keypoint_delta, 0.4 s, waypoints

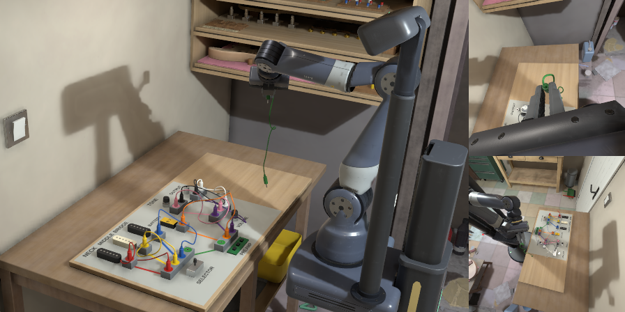R 134 627 1775, 6 71 70, 100 0 -9, 10. Base. Camera 1035, 2 43 90, 100 -5 0

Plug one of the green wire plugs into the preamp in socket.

R481598460509501499489502501 B500500500
